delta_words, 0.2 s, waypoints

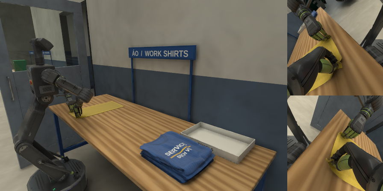R -640 599 1527, 1 100 1, -64 0 77, 0, tips 14 38 124, 22 52 126, 5 51 125, -13 47 122, -28 49 109. L -758 603 1673, 1 100 0, -66 0 76, 0, tips 14 -45 123, 19 -60 125, 5 -58 126, -13 -53 122, -27 -56 110. Base. Camera 619, -1 26 96, 100 3 0

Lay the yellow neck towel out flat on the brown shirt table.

R right 1 down 4 near 2 tipaway 0 open 1t503514494i499494497m499503499r500508500l499509501 L left 3 down 3 away 1 tipaway 0t503491495i501505498m499500498r500491500l499493500 B500500500
